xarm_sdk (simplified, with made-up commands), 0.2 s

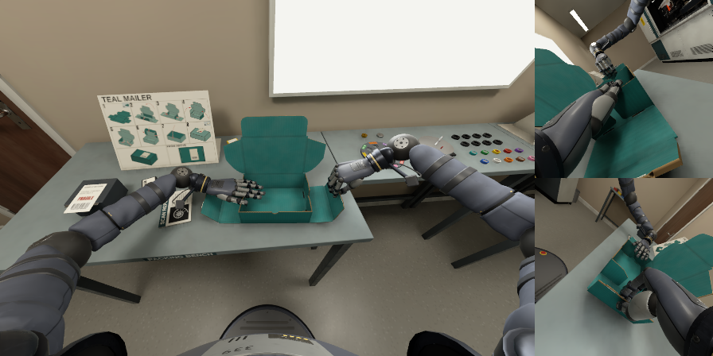R 491 -235 931, -2 18 -98, -8 98 18, 0, tips 15 40 124, 20 52 126, 4 52 125, -13 50 122, -28 49 109. L 492 96 858, -8 -49 -87, 2 87 -49, 27, tips 51 -105 74, 27 -144 97, 4 -150 106, -18 -144 98, -40 -122 86. Base. Head 0 48. Camera 127 -1 1411, 67 0 -74, 0 -100 0
right.set_servo_cartesian([490.5, -235.1, 931.3, 169.7, -0.2, -175.5])
right.set_gripper_position(0)
right.move_thumb(15.0, 39.9, 124.0)
right.move_index(20.0, 52.1, 125.7)
right.move_middle(4.4, 51.7, 124.7)
right.move_ring(-12.7, 49.9, 122.1)
right.move_little(-27.7, 49.1, 108.8)
left.set_servo_cartesian([491.7, 96.2, 857.9, -150.4, -3.5, 176.4])
left.set_gripper_position(239)
left.move_thumb(51.5, -105.0, 74.5)
left.move_index(26.8, -143.8, 96.7)
left.move_middle(4.2, -150.1, 106.3)
left.move_ring(-17.8, -144.5, 97.8)
left.move_little(-39.6, -122.1, 86.1)
base.move(0.0, 0.0, 0.0)
head.move(-0.1, 47.9)

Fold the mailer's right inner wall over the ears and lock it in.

right.set_servo_cartesian([491.8, -221.2, 940.7, 178.8, -0.2, -175.5])
right.move_thumb(19.3, 73.4, 106.2)
right.move_index(19.4, 31.4, 115.8)
right.move_middle(4.7, 44.7, 121.1)
right.move_ring(-11.9, 44.7, 119.2)
right.move_little(-27.5, 48.8, 108.7)
left.set_servo_cartesian([491.5, 97.0, 852.1, -150.9, -4.4, 176.5])
left.set_gripper_position(248)
left.move_thumb(51.6, -104.1, 74.8)
left.move_middle(4.2, -153.2, 102.2)
left.move_ring(-17.9, -144.3, 97.7)
left.move_little(-39.9, -121.0, 87.9)
